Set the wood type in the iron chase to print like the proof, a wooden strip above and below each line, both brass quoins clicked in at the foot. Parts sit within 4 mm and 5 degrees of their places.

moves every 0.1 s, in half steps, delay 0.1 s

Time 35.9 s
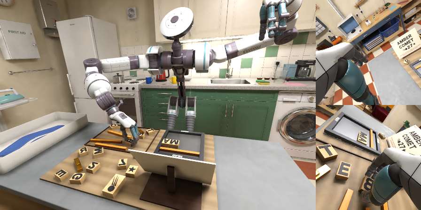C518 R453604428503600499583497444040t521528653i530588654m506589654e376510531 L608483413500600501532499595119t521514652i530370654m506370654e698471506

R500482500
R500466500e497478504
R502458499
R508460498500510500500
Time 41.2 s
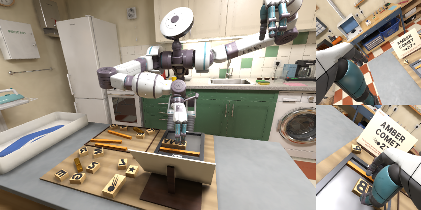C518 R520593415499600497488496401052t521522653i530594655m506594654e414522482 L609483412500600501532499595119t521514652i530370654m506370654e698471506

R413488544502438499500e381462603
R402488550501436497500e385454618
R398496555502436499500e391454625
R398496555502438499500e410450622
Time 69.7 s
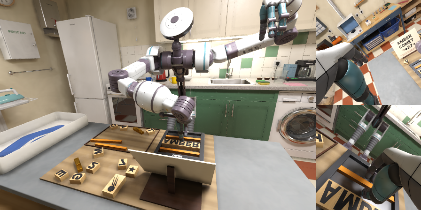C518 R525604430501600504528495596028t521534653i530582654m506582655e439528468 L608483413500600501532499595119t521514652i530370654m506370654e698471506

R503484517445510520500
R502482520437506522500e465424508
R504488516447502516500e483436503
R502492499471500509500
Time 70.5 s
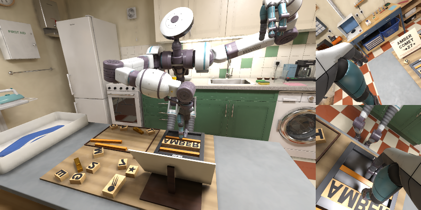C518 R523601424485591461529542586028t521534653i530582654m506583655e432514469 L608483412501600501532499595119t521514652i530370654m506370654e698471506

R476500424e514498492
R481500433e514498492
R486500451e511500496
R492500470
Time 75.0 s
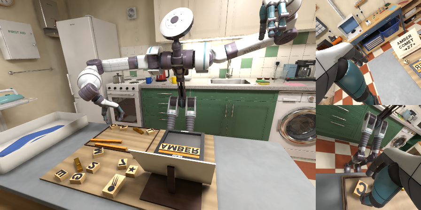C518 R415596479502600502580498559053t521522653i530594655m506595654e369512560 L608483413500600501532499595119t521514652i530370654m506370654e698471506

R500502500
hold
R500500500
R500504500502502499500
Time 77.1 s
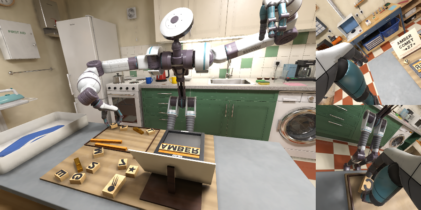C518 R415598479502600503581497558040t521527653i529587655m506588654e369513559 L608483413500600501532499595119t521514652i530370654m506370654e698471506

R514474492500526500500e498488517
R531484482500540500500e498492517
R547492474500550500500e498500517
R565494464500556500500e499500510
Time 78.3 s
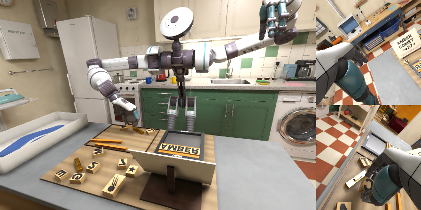C518 R454592457501600501589500455040t521527653i529587655m506588654e370510556 L608483413501600501532499595119t521514652i530370654m506370654e698471506

R573498463496548497500
R571498463496546497500e510512456
R571500463497546499500e511542455
R572502462497548499500e516570452
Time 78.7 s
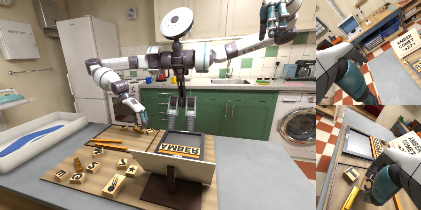C518 R467592450501600500572499431040t521527653i529587655m506588654e371510549 L608483413501600501532499595119t521514652i530370654m506370654e698471506

R576502460496552500500e527584439
R581502457497556502500
R585502452497558502500
R587500451496558500500
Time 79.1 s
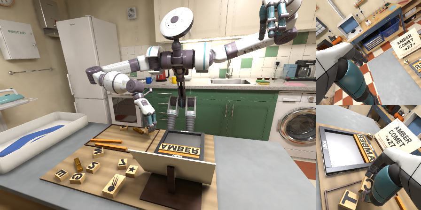C518 R482593441501600499541499409040t521527653i529587655m506588654e376524535 L608483413501600501532499595119t521514652i530370654m506370654e698471506

R585502452496558500500e574558383
R583504456497558502500e585552379
R571504460498558501500e590548387
R557508470498558501500e589546404
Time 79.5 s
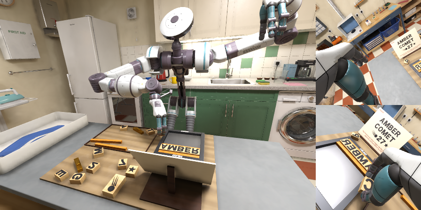C518 R499593432500600497501497400040t521527653i529587655m506588654e391536512 L608483413501600501532499595119t521514652i530370654m506370654e698470506

R538510478499548503500e573536429
R524512489499536503500e551512448
R510510494499520503500e527498471
Re511496487
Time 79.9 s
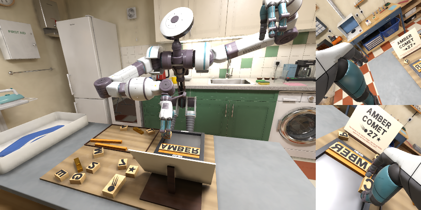C518 R506595428499600497470497405040t521527653i529587655m506588654e405542497 L609483413501600501532499595119t521514652i530370654m506370654e698471506

hold
hold
R500498500
hold
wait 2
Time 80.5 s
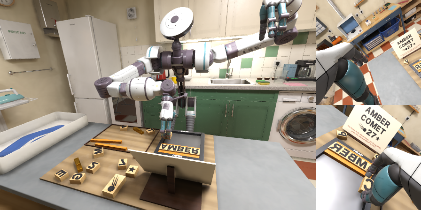C518 R506595428499600497469497405040t521527653i529587655m506588654e406542495 L608483413500600501532499595119t521514652i530370654m506370654e698471506

hold
R501500502498500497500
R501504502497500495500
R501516502
R500528500499500498500
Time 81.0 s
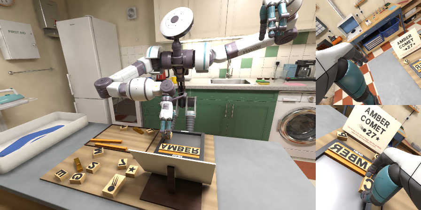C518 R506596428501600496469496405040t521527653i529587655m506588654e406543496 L608483413500600501532499595119t521514652i530370654m506370654e698471506

R500532500
R499526498t501513497i500492498m500496499e500508504
R500516500t500505500i500497500m500499500e498502501
R498506501t500499500i500501500m500501500
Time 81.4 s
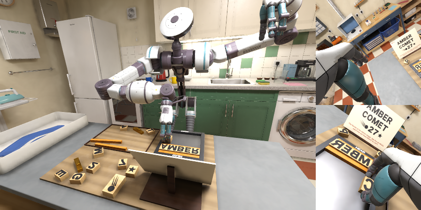C518 R506602427501600495469496405041t521527653i530588655m506588655e406546497 L608483413500600501532499595119t521514652i530370654m506370654e698471506

R498502501
Rt500499500i500501500m500501500
Ri500501500
Rt500497500i500503500m500503500
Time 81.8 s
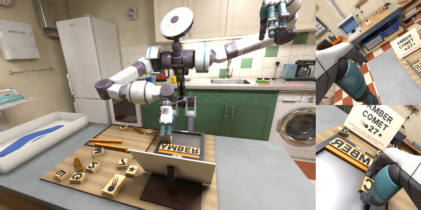C518 R506602428501600495469496405044t521525653i530589655m506589655e406546497 L608483413500600501532499595119t521514652i530370654m506370654e698471506

Rt500495500i500505500m500505500
Rt500497500m500504500
hold
R500498500
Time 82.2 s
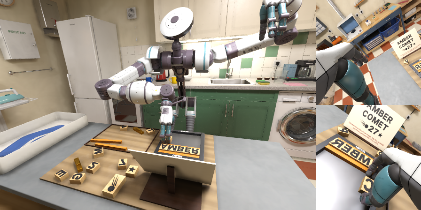C518 R506602428501600495469496405052t521521653i530594655m506594655e406546497 L608483413500600501532499595119t521514652i530370654m506370654e698471506

R501492502
R501482502
R500470500
R498464497500496500500
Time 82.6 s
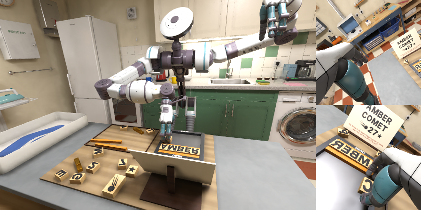C518 R506600428501600495469496405053t521521653i530594655m505594655e406545497 L608483413500600501532499595119t521514652i530370654m506370654e698471506

R495464491500482500500e479466507
R488470479500464500500e465456520
R477476460500450500500e457452529
R469484441501440502500e456454532
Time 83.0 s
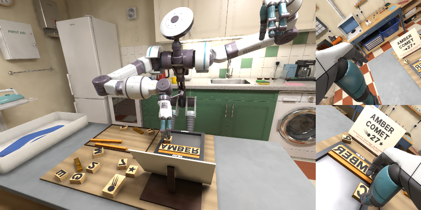C518 R505593425501600496486496401053t521521653i530594655m506594655e402539499 L609483413500600501532499595119t521514652i530370654m506370654e698471506

R462488425500436500500e463452528
R457492416502436499500e473452517
R455496413501436497500e483454507
R456498414499438498500e497446490
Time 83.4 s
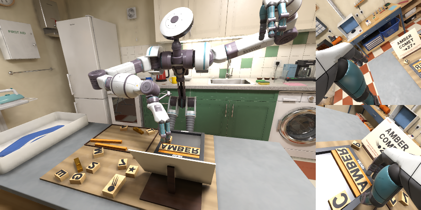C518 R497591410501600498531498405053t521521653i530594655m506594655e395529503 L608483413501600501532499595119t521514652i530370654m506370654e698471506

R460500421497444499500e507456480
R465502430497450499500e516478475
R471506440499452498500
R477506451499450498500
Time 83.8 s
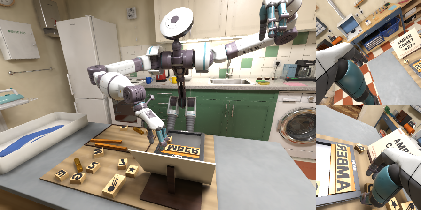C518 R489591395501600499565498424053t521521653i530594655m506594655e396521499 L608483413501600501532499595119t521514652i530370654m506370654e698471506

R484514463499452498500
R488522475497460499500
R492524486498472501500
R497514495
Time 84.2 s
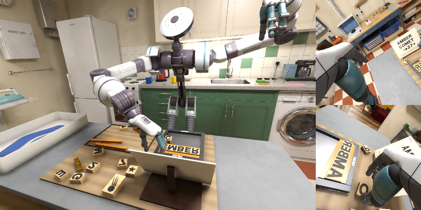C518 R486594388503600499586497448053t521521653i530594655m506594655e402526494 L608483412501600501532499595119t521514652i530370654m506370654e698471506

R499504498500496500500
hold
R500500500
R500504500
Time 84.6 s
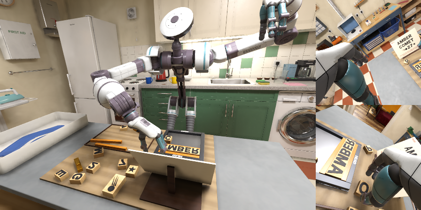C518 R486595387503600499587497452053t521521653i530594655m506594655e403529493 L608483413500600501532499595119t521514652i530370654m506370654e698471506

R500518500501502502500e502500499
R498532501t501504500i500496500m500497500e503504498
R498534501t501507500i500494500m500495500
R498530501i500494500m500495500
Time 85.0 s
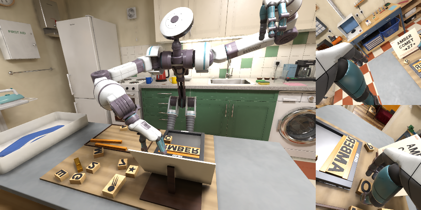C518 R486601387502600499587498451046t521525653i530591655m506591655e404530493 L608483413500600501532499595119t521514652i530370654m506370654e698471506

R500522500t500505500i500495500m500495500
R500512500t500501499i500497499m500499499
R500506500t500509498i500493498m500498499
Rt501516497i500489498m500496499
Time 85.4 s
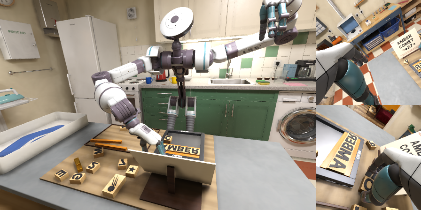C518 R486603387502600499587498451042t521526653i530589655m506589654e404531493 L608483413500600501532499595119t521514652i530370654m506370654e698471506

Rt501518497i500489498m500495499
Ri500488498m500494499
R500498500
R500492500
R500478500t502517496i500488497
R500462500
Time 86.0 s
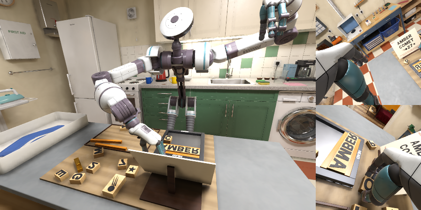C518 R486603388502600499587498451040t521528653i530588655m505588655e404531493 L608483413500600501532499595119t521514652i530370654m506370654e698471506

R503454501500506500500
R507462508500518500500e485466506
R512474516500530500500e477460513
R521482529500540500500e474460519
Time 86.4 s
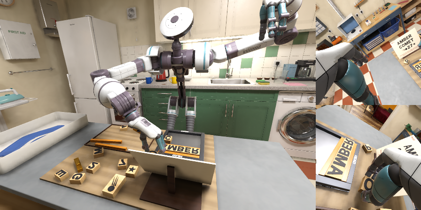C518 R486595388502600499584498446040t521528653i530588655m505588655e402527494 L608483413500600501532499595119t521514652i530370654m506370654e698471506

R533490543500546500500e476486523
R542490554500550500500e481518527
R548496560500550500500e488534523
R548492560500552500500
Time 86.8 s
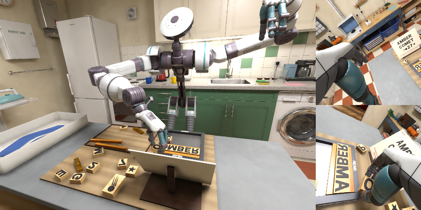C518 R494592398501600499559498419040t522528653i530588655m505588655e397525500 L608483413500600501532499595119t521514652i530370654m506370654e698471506

R551496563500552500500
R552500565500554500500
R551502563498554501500
R551504563498554501500e536534470
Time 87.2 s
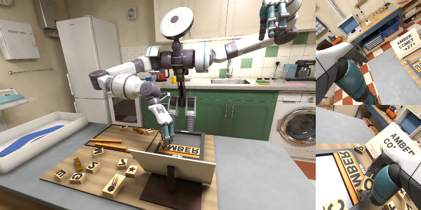C518 R502592409501600498530498405040t522528653i530588655m505588655e398530500 L608483413500600501532499595119t521514652i530370654m506370654e698471506

R549504559500554500500e546532460
R542508550501554502500e553534456
R530512538501552502500e557538459
R521516525501542502500e550532467
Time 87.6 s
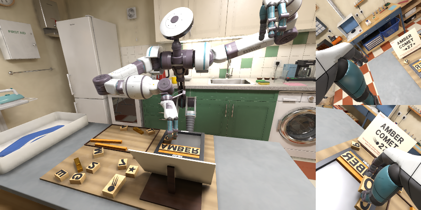C518 R512592421501600496491496400040t522528653i530588655m505588655e406538493 L608483413501600501532499595119t521514652i530370654m506370654e698471506

R512520514501530502500
R506516506
hold
R500500500503500501500
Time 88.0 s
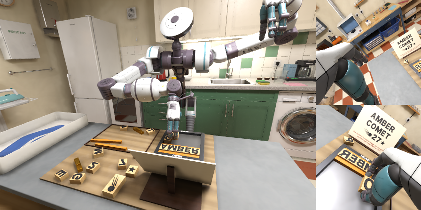C518 R515595425500600496469496405040t522528653i530588655m505588655e414544489 L609483413501600501532499595119t521514652i530370654m506370654e698471506

hold
R500500500501500502500
hold
hold
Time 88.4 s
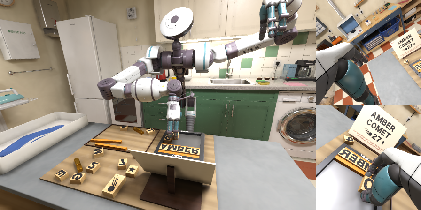C518 R515595425499600497469496405040t522528653i530588655m505588655e414543489 L608483413501600501532499595119t521514652i530370654m506370654e698471506

R502504499500502500500
R503510498
R503520501
R500528500
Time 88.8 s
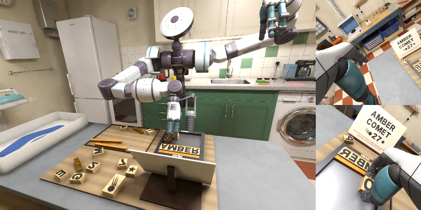C518 R515596424499600497468496405040t522528653i530588655m505588655e415544488 L608483413500600501532499595119t521514652i530370654m506370654e698471506

R497530502
R492526502t502513497i499491498m501496498e497506506
R492516502t501505499i500497499m500499499
Rt499500500i500501500m500501500
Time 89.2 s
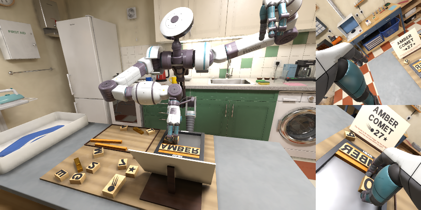C518 R515602425499600497468496405040t522527653i530588655m506588654e414547490 L608483413500600501532499595119t521514652i530370654m506370654e698471506

Rt499500500
R500502500t500499500m500501500
Rt500499500i500501500m500501500
Rt500497500i500503500m500503500
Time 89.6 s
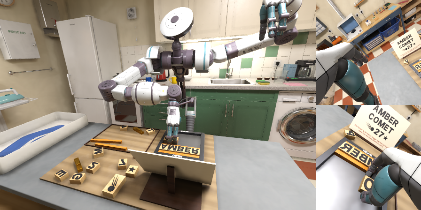C518 R514603425499600497468496405044t522525653i530590655m506590654e414547490 L608483413500600501532499595119t521514652i530370654m506370654e698471506

Rt500495500i500505500m500504500
Rt500496500
Rt500498500i500502500
R500494500
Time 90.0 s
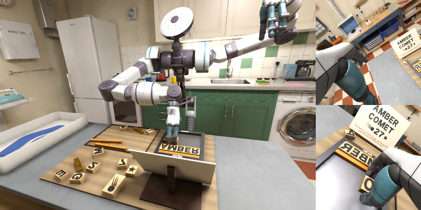C518 R514603425499600497468496405052t521521653i530594655m506594654e414547490 L608483413500600501532499595119t521514652i530370654m506370654e698471506

R500486500
R500472500
R500462500500502500500m500501500
R493464499500506500500
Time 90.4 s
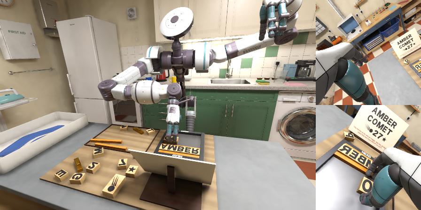C518 R514598425499600496468496405053t521521653i530594655m506594654e414545489 L608483413500600501532499595119t521514652i530370654m506370654e698471506

R480472497500512500500e495484496
R457480492500518500500e483484507
R433484487501522502500e470484519
R411488481500522500500e460486534
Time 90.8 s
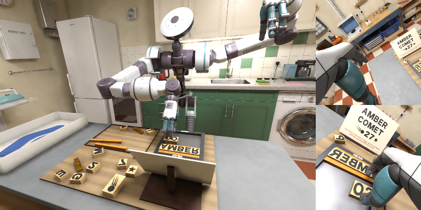C518 R508593424499600496459496409053t521521653i530594655m506595654e412543490 L609483413500600501532499595119t521514652i530370654m506370654e698471506

R397490480500524500500e451488544
R390492479502524499500e450486546
R391494478502524499500e454486544
R392496478500524500500e458486544
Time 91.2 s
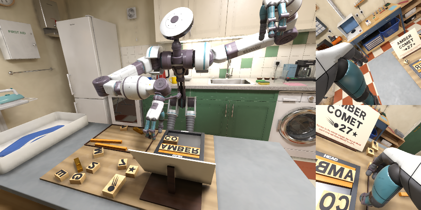C518 R487591420499600498444497417053t521521653i530594655m506595654e403540498 L608483413500600501532499595119t521514652i530370654m506370654e698471506

R392498478499524503500e462486542
R392498478501524502500e465486540
R392500478500524500500e469488538
R392500478500524500500e470490537
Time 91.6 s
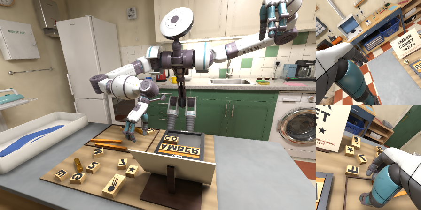C518 R464591415498600498431498428053t521521653i530594655m506595654e394537507 L608483413500600501532499595119t521514652i530370654m506370654e698471506

R392502478501524502500e475490533
R391504477501524502500e476490532
R391506477498524501500e481492527
R392508478498524501500e484494525
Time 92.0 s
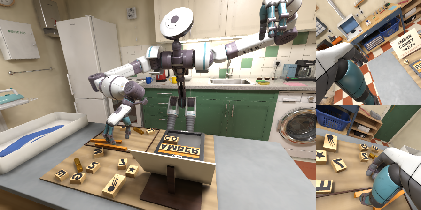C518 R441591411498600499419498441053t521521653i530594655m506595654e389535514 L608483413500600501532499595119t521514652i530370654m506370654e698471506

R397508480500524500500e487496519
R414508482501524502500e494498510
R435514486499522503500e500504500
R457516490499518503500
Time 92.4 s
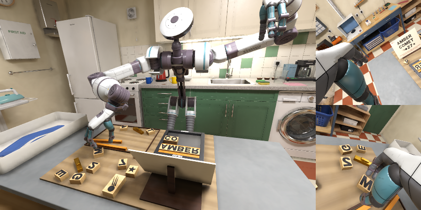C518 R420593407498600499409498458053t521521653i530594655m506595654e387534518 L608483413501600501532499595119t521514652i530370654m506370654e698471506

R475522496498514501500
R489514497498508501500
hold
hold
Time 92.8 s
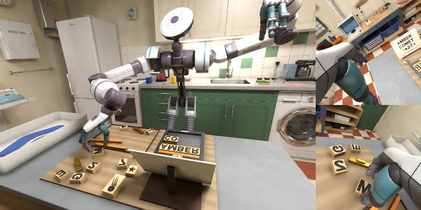C518 R417596406498600499407497464053t521521653i530594655m506595654e387536517 L608483413500600501532499595119t521514652i530370654m506370654e698471506

hold
R502510499
R500520500498500501500t500502500i500498500m500498500
R501530502t500505500i500495500m500495500
R498530501t500505500i500495500
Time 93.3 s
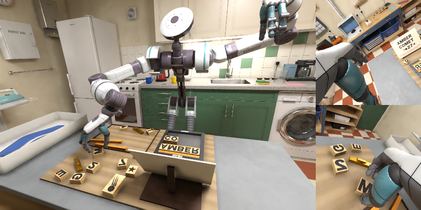C518 R417598406497600499407497464052t521522653i530594655m506595654e387537517 L608483413500600501532499595119t521514652i530370654m506370654e698471506

R500524500t500504500i500495500m500495500
R500514500t500504500i500495500m500495500
Rt500502500i500498500m500499500
Rt500508498i500495498m500499499
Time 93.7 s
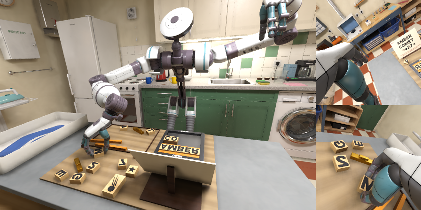C518 R417603406497600498407497464042t522526653i530588655m506589655e388539518 L608483413500600501532499595119t521514652i530370654m506370654e698471506

R500502500t501515497i500491498m500497499
Rt501516497i500489498m500495499
Rt501516497i500488498m500494499
Rt501517497
hold
R498502501
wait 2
R500496500
R500486500
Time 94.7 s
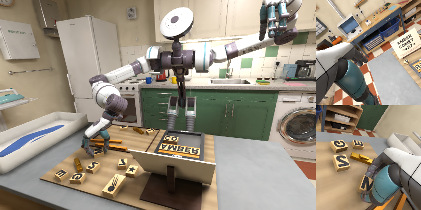C518 R417603406497600498407497464040t521528653i530587655m505588654e388539518 L609483413500600501532499595119t521514652i530370654m506370654e698471506

R499466498e496480497
R502454499e495474496
R510458501500496500500
R524476505501488502500
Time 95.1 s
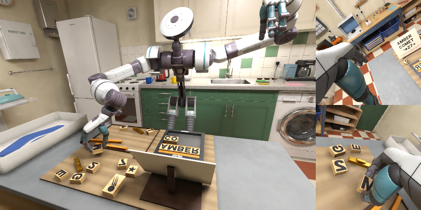C518 R417596406497600498407497464040t521528653i530587655m505588655e387536518 L608483413501600501532499595119t521514652i530370654m506370654e698471506

R545484507501482502500
R567490508500480500500
R589492512500480500500e509502483
R603494516500478500500e514502476
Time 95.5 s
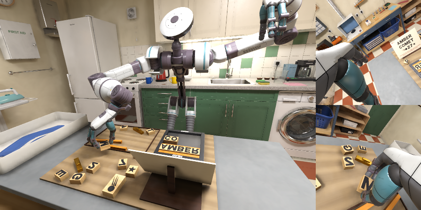C518 R430593408497600498413496451040t521528653i530587655m505588655e388535516 L608483413501600501532499595119t521514652i530370654m506370654e698471506

R610494516502478499500e518504471
R610496516502478499500e522508469
R609496514501478497500e525510467
R607498515501478497500e528510464
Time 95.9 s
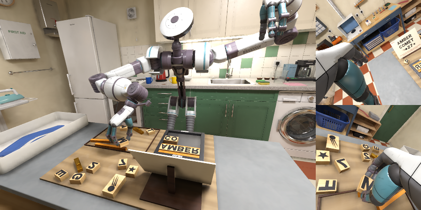C518 R450592411497600497421496439040t521528653i530587655m505588655e391536511 L609483413501600501532499595119t521514652i530370654m506370654e698471506

R608498517500478500500t502517496m501494498e531510462
R610498516500478500500e536508457
R609498514502478499500
R607500515502478499500
